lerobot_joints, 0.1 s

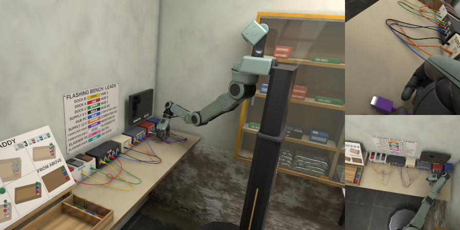R joints 23 43 51 31 -108 -102, 642 -148 22, -9 -7 -99, 6 100 -7, 5, tips 22 39 129, 24 73 131, 8 53 90, -14 48 80. Torso joints 604. Base. Camera -286 1391 817, 47 -83 -31, -85 -51 7
{"j1.pos": 23.3, "j2.pos": 43.1, "j3.pos": 51.4, "j4.pos": 30.9, "j5.pos": -108.4, "j6.pos": -101.5, "grip.pos": 4, "thumb_x.pos": 22.2, "thumb_y.pos": 39.4, "thumb_z.pos": 129.1, "index_x.pos": 23.8, "index_y.pos": 73.3, "index_z.pos": 130.7, "middle_x.pos": 8.1, "middle_y.pos": 53.0, "middle_z.pos": 89.7, "ring_x.pos": -13.6, "ring_y.pos": 48.2, "ring_z.pos": 79.8, "t1.pos": 603.7, "forward.pos": 0.0, "left.pos": 0.0, "turn_left.pos": 0.0}

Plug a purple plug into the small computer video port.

{"j1.pos": 23.3, "j2.pos": 43.4, "j3.pos": 49.9, "j4.pos": 30.7, "j5.pos": -107.2, "j6.pos": -102.1, "grip.pos": 4, "thumb_x.pos": 22.1, "thumb_y.pos": 39.5, "thumb_z.pos": 129.3, "index_x.pos": 23.8, "index_y.pos": 73.4, "index_z.pos": 131.0, "middle_x.pos": 8.1, "middle_y.pos": 53.3, "middle_z.pos": 89.0, "ring_x.pos": -13.6, "ring_y.pos": 48.2, "ring_z.pos": 79.9, "t1.pos": 603.6, "forward.pos": -0.1, "left.pos": 0.0, "turn_left.pos": 0.0}
